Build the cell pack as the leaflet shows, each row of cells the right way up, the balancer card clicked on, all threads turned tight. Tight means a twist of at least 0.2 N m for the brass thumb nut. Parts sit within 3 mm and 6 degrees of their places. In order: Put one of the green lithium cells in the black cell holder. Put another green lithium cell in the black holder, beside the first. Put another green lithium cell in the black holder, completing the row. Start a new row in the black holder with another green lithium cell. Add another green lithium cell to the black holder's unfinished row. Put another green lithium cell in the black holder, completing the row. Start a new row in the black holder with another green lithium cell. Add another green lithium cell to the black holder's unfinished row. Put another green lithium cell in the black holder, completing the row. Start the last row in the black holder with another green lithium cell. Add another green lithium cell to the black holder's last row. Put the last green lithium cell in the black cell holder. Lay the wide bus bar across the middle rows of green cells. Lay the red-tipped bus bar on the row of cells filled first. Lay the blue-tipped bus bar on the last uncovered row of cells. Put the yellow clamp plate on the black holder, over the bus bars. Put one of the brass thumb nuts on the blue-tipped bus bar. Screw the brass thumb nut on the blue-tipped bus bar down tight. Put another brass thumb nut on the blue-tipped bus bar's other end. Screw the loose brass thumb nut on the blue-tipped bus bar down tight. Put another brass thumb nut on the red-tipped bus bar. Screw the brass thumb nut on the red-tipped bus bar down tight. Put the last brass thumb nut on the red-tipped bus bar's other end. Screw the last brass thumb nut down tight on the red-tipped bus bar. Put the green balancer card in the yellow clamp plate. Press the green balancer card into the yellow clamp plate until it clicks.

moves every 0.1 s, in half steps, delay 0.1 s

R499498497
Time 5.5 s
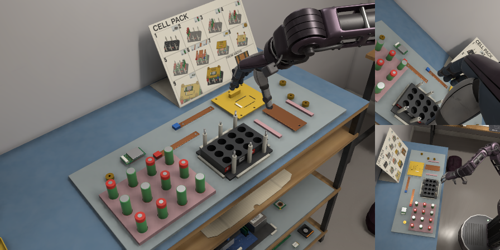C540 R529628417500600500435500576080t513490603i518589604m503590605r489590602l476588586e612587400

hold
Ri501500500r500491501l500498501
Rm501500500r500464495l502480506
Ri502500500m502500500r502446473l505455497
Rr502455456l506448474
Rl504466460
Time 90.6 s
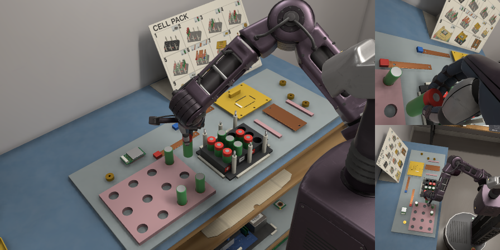C540 R493671435499600500506500600019t513524604i520555605m505556605r492534549l482533544e549593427

R505488496
hold
hold
hold
Rr499501499l500501499 B501496497
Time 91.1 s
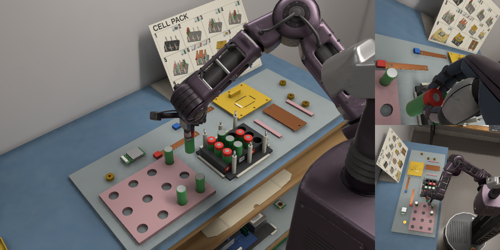C540 R494670435500600500506500600019t513524604i520555605m505556605r492535548l482534543e549592426

R499498497 B506485490
B511470480
B515457471
B517449465
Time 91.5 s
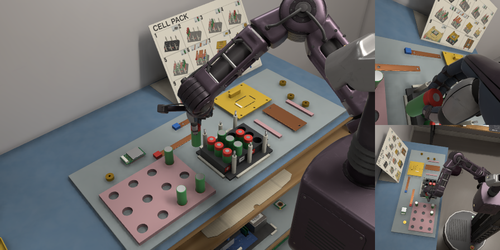C540 R501670443500600501510499600019t513524604i520555605m505556605r491535547l482535542e555592432

B518448464
B516455469
B512468478
B506483489
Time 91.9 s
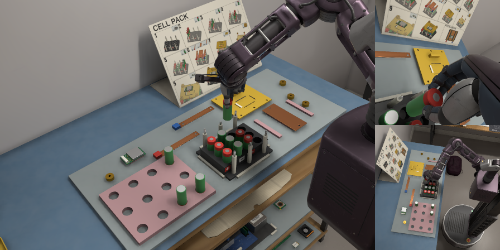C540 R525670471500600500520501598019t513524604i520555605m505556605r491535547l482535542e578592454

hold
hold
hold
hold
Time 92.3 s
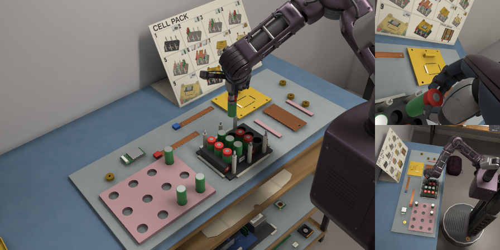C540 R525670470500600500520500598019t513524604i520555605m505556605r491535547l482535542e579592455

hold
hold
hold
hold
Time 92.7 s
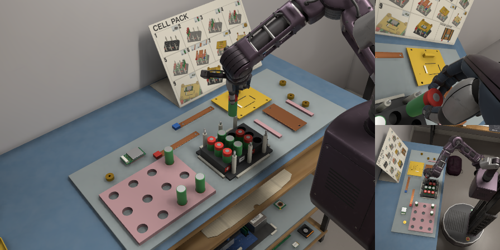C540 R526670471500600500520500598019t513524604i520555605m505556605r491535547l482535542e580592455

hold
hold
R499518497t500513497r500501500
R499540497
R499566497
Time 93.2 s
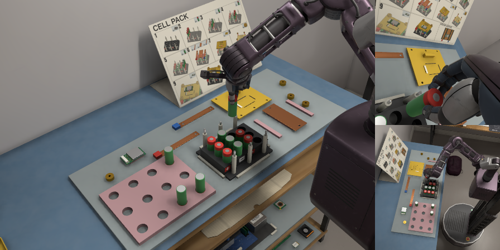C540 R526671471500600500520500598019t513524604i520555605m505556605r491535547l482535542e579592455

R499578497
R499572497500498500500
R499554497499498502500
R499528497e490514501
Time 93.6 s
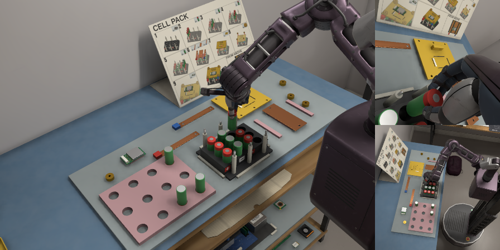C540 R525686471500600500519500598019t512523604i520555605m505555605r491536547l482535542e574602458

hold
R500498496
hold
hold
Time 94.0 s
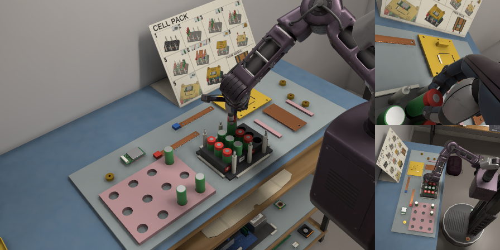C540 R526688471499600499519501598019t512523604i520555605m505555605r491536547l482535542e573602458

R500500496
R501502494503500499500
R502506492
R501508494
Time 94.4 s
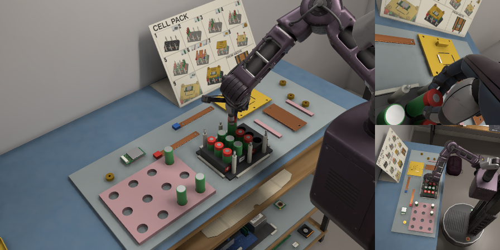C540 R526689470500600500519500598019t512523604i520555605m505555605r491536547l482535542e573602458

R500510496
R501512498
R501512498
R501512498
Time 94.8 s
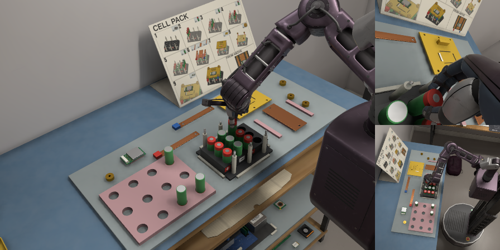C540 R526691470500600500519500598019t512523604i520555605m505555605r491536547l482535542e572604458

R499510497t502514496
R499510497
R499510497
R499512497
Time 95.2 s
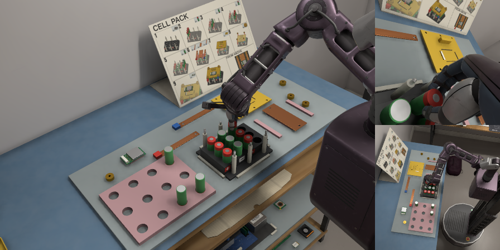C540 R526694470500600500519500598019t513523604i520555605m505555605r491536547l482535542e571606459

R499512497
R499512497
R501510498
R501510498
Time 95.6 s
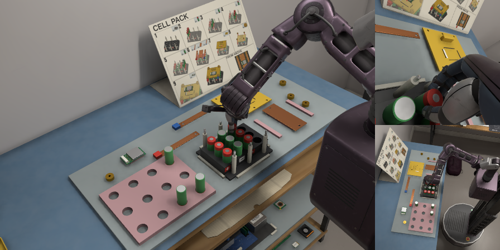C540 R526696470500600500519500598019t513523604i520555605m505555605r491536547l482535542e570607459

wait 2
Rt501512497i499494498m500494498
Rt500505499i499498499m500498499
Rt500499500i500501500m500501500
Rt500497500i500503500m500503500
Rt500495500i500504500m500504500
R499500497t500494500i500506500m500506500r500499503l500499503
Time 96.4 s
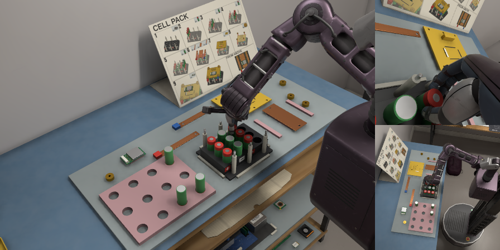C540 R526697470500600500519500598024t512521605i520557605m505558605r491536547l482535542e570608459

Rt500496500m500504500
Rr500498506l501498505
Rr500500503l500499502
R499484497r500500503
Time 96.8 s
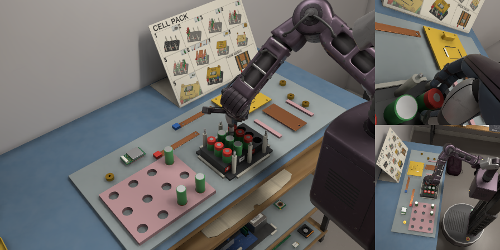C540 R526697470500600500519500598033t512517604i520562605m505562605r491535550l482534546e570608459

R499468497501496498500r500500502l500500501
R492452486501486498500
R482446470500476500500r500500502e508458481
R472456455500466500500l501500501
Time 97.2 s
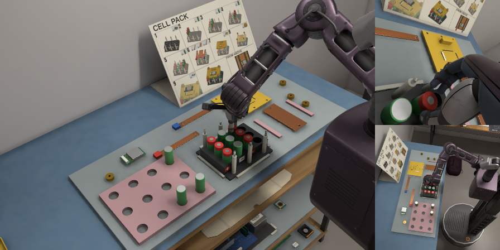C540 R525691469500600501514499599033t512516604i520563605m505562605r491534554l482533548e572602457

R467470448500462500500r500500501l500500501
R465484447500460500500l500500501
R466492450500460500500r500499501l500500501
R468498451500460500500
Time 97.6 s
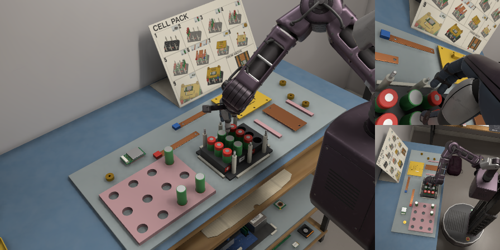C540 R520685460500600501492499600033t512516604i520563605m505562605r491534555l482533549e571599455

R469500453500460500500l501500501e494512506
R470502454500460500500e497516510
R471502457500460500500
R471504457500458500500e495514504
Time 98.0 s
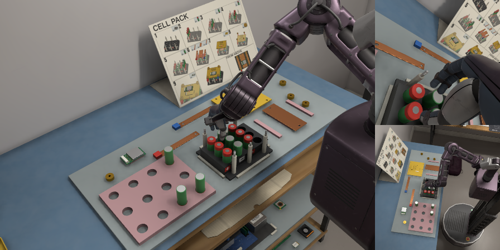C540 R514685452500600501465499594033t512516604i520563605m505562605r491534556l482533550e569601455

R471504457500458500500e500524513
R473506458500458500500e502534522
R475506459500460500500e500536521
R475504459500460500500e498528512
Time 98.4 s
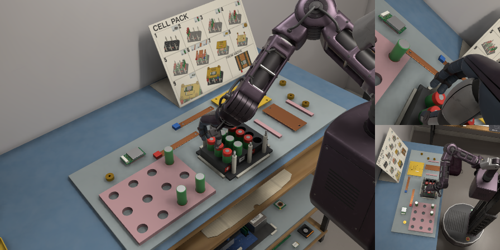C540 R507686443500600501438499578033t512516604i520563605m505562605r491534556l482533550e569606457

R473504458499460502500e494518503
R471504457499460502500
R472506455498460499500
R472506455498460499500
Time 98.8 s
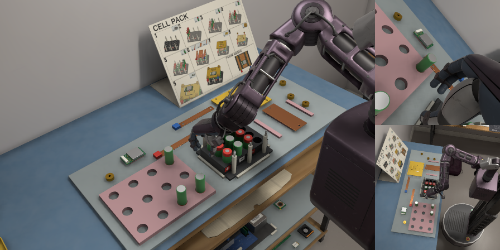C540 R502687435500600501419499559033t512516604i520563605m505562605r491534556l482533550e567609457

R470506454500458500500
R469508453499458502500e487530502
R468510451500460500500e485544506
R466512450500460500500e483556507
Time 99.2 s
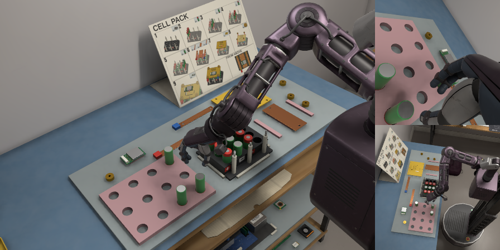C540 R496689426500600501406500534033t512516604i520563605m505562605r491534556l482533550e564614457

R463516446500460500500e478562502
R465524447499464502500e479568500
R469530453499470502500e480568496
R481534469499480502500e486564497
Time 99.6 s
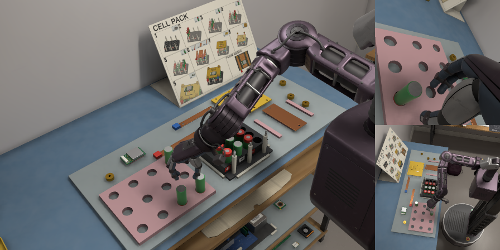C540 R489693416500600500400500509033t512516604i520563605m505562605r491534556l482533550e560626457

R491534484500490500500e495564502
R498526495
hold
hold
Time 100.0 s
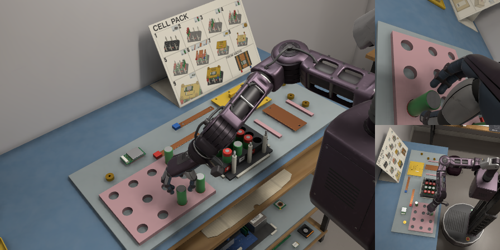C540 R487698413500600500400500503033t512516604i520563605m505562605r491534556l482533550e559635457

R501500498
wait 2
Rt500504500i499496500m500497500
Rt500512500i499488500m500489500
Rt500512500i500488500m500489500
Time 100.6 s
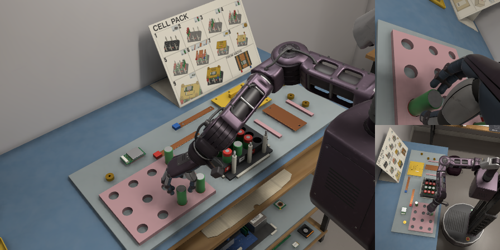C540 R487698413500600500400500503032t512517604i520562605m505562605r491534556l482533550e559635457

Rt500506500i500493500m500494500
Rt501505498i500500499m500501499r500500499
R501500498t502512496i499498498m500498498r500500497l500500498
Rt502515495i499496498m500496497
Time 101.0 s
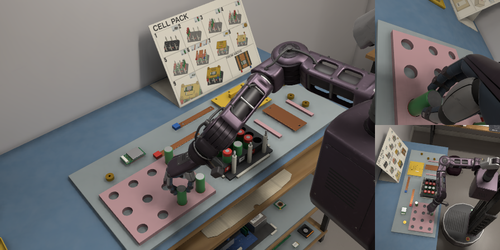C540 R487698413500600500400500503021t512522605i520556606m505556605r492534555l482533550e559635457

R501486498t501513496i499494498m500494497e502502505
R501468498t501513496i498490497m500492497r500500498l501500498e508506507
R503444499r500500498e509504512
R507424504500502500500i499491498r500500498l501500498e516500516
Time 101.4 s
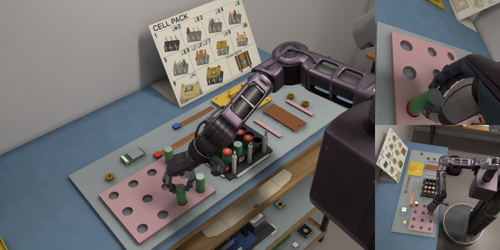C540 R488695413500600500400500503019t513524604i520556605m506556605r492533552l482533547e560636458

R522412519t501514496r500500498l500500498
R540414535500504500500
R560426553500506500500r500500498l500500498
R575444563500506500500
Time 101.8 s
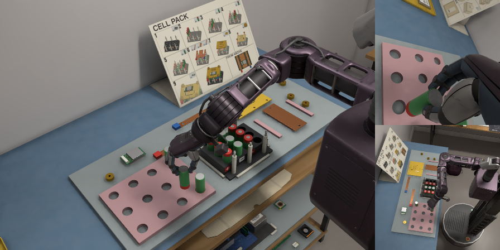C540 R493679418499600500400499505019t513524604i521555605m506556605r492533550l482533545e568630464

R584464571500506500500
R587476575500506500500r500501498l500501499
R586486576501506498500
R585490574501506498500
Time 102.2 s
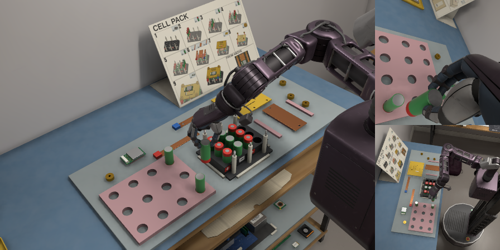C540 R509672432499600500400499509019t513524604i521555605m506556605r492534548l482534543e588628473

R585490574501508498500
R587490575498508499500
R585496574499506497500
R585504574501506498500r500501500l500501500
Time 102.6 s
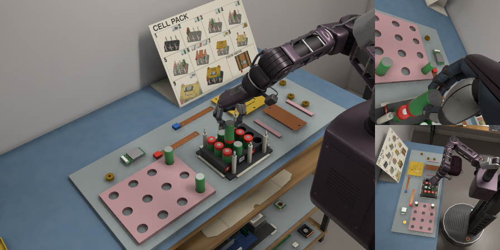C540 R525670447499600500401499514019t513524604i521555605m506556605r492534548l482534543e611629477

R580520571501506498500
R576538566500506500500
R559558550500506500500
R539572533501504498500r499501499
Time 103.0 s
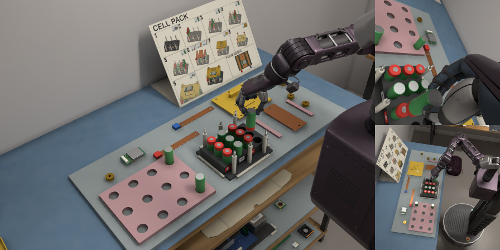C540 R541675461499600500402499517019t513524604i521555605m506556605r492535548l482535543e631634474

R517568514
R504554505501502498500
R498530499
hold
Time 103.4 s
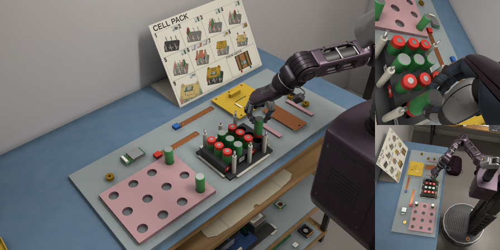C540 R545687464500600500402500519019t513524604i521555605m506556605r491536547l482535543e633640473

hold
hold
R500500496
R500504496499500502500
R500508496496500503500
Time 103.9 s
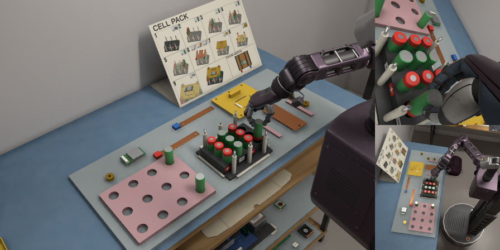C540 R545688464500600501402500519019t513524604i521555605m506556605r491536547l482535543e633640473

R500510496
R499510497
R499510497
R499512497
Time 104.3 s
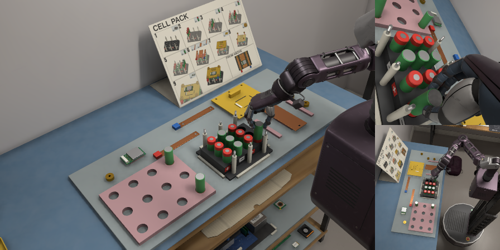C540 R545690464499600499402499519019t513524604i521555605m506556605r491536547l482535543e634642473

R499512497
R499512497
R499512497
R499512497
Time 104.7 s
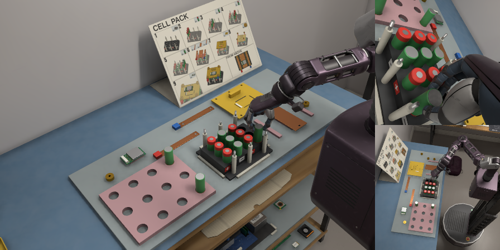C540 R545693464499600499402499519019t513524604i521555605m506556605r491536547l482535543e634643473

R498510499
R498510499
R499512497
R499512497
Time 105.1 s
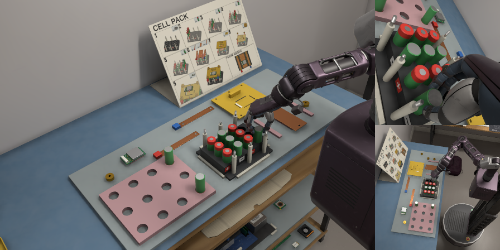C540 R545695464499600499402499519019t513524604i521555605m506556605r491536547l482535543e634644473

R499510497
R499506497
hold
hold
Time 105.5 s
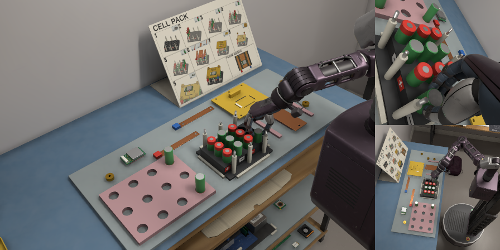C540 R545697464498600499402499519020t512523604i521556605m506556605r491536547l482535543e634645473

Rt501510497i499494498m500496499
Rt500503500i500498500m500499500
Rt500499500i500501500m500501500
Rt500497500i500504500m500503500
Rt500495500i500506500m500505500
Rt500494500i499506500m500506500r500498502l500500502
Rt500496500m500504500r500498505l500498504
Ri499501500r500499504l500499503
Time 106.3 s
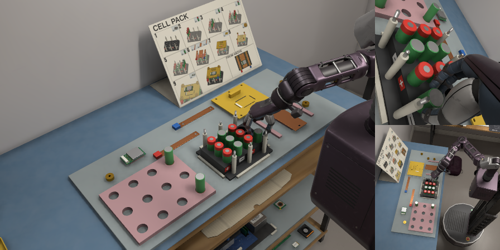C540 R545697464499600499402499519031t512518604i520562605m506562605r491535548l482535544e634645473

R498496499l501498504
R498482499r500500502l501499503
R498464499
R492444498e497464505
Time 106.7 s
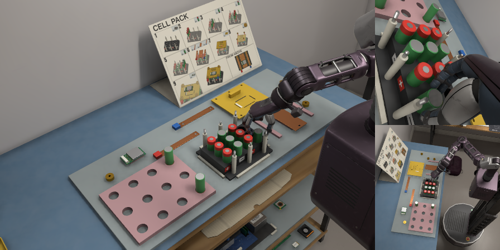C540 R545696464499600499402499519033t512517604i520562605m506563605r491534552l482533548e634645473

R478438495r500500502l500500501
R449448488500498500500l500500501
R421466482500496500500
R401488478501496498500r500500501
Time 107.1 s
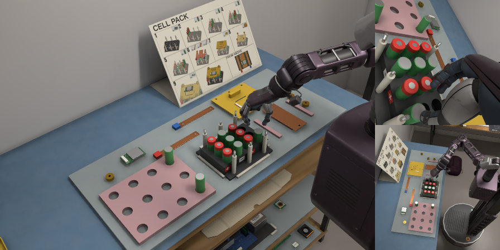C540 R541686463498600499402499519033t512517604i520562605m506563605r491534554l482533550e630639475

R392502477501496498500
R388506475502494501500
R388506475502494501500e389502494
R388506475502494501500e391502486
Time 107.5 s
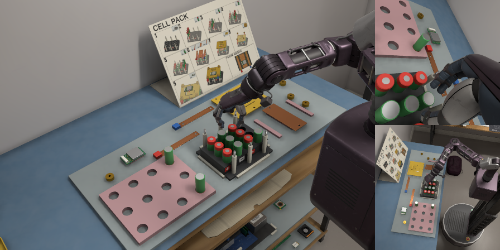C540 R520685459500600499401500516033t512517604i520562605m506563605r491534555l482533550e608639477

R386506475e387504477
R386508475502496501500e389508469
R390510476502496501500e395504463
R393516478502496501500
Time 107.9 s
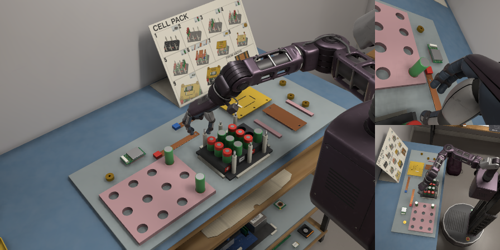C540 R499686455500600499401500512033t512517604i520562605m506563605r491534555l482533550e586639473

R404526480502496501500
R431540485
R457552490
R481550497
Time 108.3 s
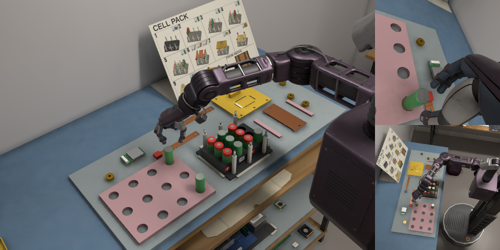C540 R479692451501600499400501510033t512517604i520562605m506563605r491534555l482533550e567644463

R496538498
R503520499
hold
hold
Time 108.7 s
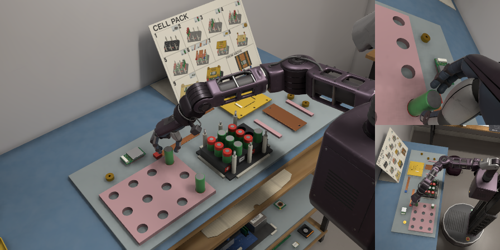C540 R478699451500600500400500510033t512517604i520562605m506563605r491534555l482533550e567647462

Rt500501500i500499500m500499500
Rt500512500i500488500m500489500
hold
Rt500511500m500488500
Rt501503499i500498499m499501500
